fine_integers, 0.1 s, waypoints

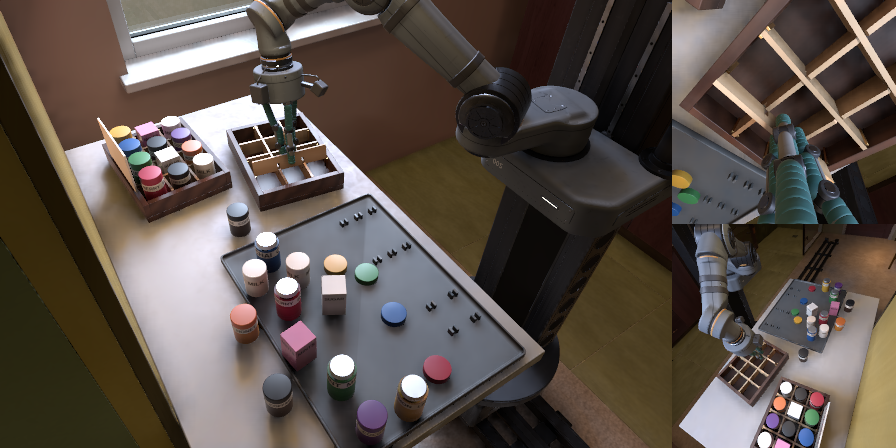R 446 -351 65, 4 23 -97, -15 -96 -23, 11. Camera 854 464 779, -38 -58 -72, -84 53 2
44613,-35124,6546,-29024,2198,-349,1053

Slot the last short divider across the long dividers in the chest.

44689,-34685,6349,-31270,2392,-23,0
